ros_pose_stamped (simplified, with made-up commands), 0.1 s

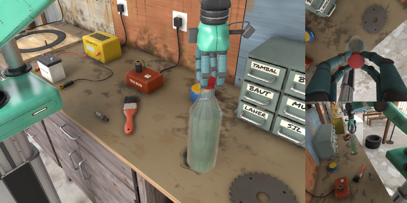R 534 398 309, 0 -1 -100, 69 -72 0, 21, tips 19 -18 145, 18 19 145, -18 18 146, -18 -18 145. Camera 817 -86 643, -58 57 -58, 73 68 -6
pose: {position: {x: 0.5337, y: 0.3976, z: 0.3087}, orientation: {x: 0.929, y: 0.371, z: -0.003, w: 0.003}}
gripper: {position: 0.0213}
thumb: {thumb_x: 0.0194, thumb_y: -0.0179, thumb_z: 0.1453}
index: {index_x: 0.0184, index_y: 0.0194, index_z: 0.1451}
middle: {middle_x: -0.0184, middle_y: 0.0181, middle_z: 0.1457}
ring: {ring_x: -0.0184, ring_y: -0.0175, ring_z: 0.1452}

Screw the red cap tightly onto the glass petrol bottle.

pose: {position: {x: 0.5337, y: 0.3976, z: 0.2997}, orientation: {x: 0.929, y: 0.371, z: -0.002, w: 0.002}}
gripper: {position: 0.0057}
thumb: {thumb_x: 0.0185, thumb_y: -0.0018, thumb_z: 0.1384}
index: {index_x: 0.0184, index_y: -0.0020, index_z: 0.1360}
middle: {middle_x: -0.0184, middle_y: -0.0071, middle_z: 0.1337}
ring: {ring_x: -0.0184, ring_y: 0.0066, ring_z: 0.1342}
